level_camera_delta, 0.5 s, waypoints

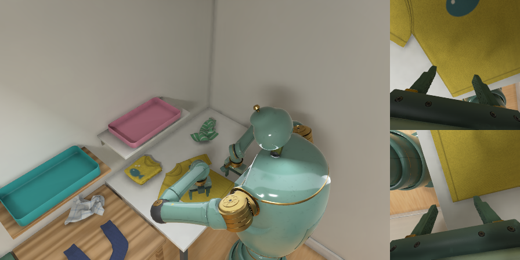R 222 1264 1014, 1 100 -1, -77 1 64, 76. L 35 1268 904, 0 100 1, 97 0 24, 76. Base. Camera 2106, 1 67 74, 100 -1 0

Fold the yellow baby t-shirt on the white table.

R496508503501498500483 L514506474500542500483 B500500500
